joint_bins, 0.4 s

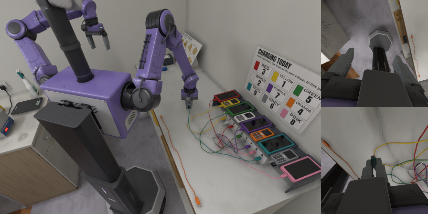R joints 145 1 -22 127 40 -27 -59, 371 -365 144, 0 1 -100, 29 -96 0, 11. L joints 156 43 60 107 97 120 -167, 387 173 487, 0 0 -100, 0 -100 0, 94. Torso joints 833. Base. Camera -364 -493 828, 68 30 -67, 33 -94 -9

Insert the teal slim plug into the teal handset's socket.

130 160 79 123 135 125 124 0 128 128 128 128 128 128 128 255 128 128 128 128
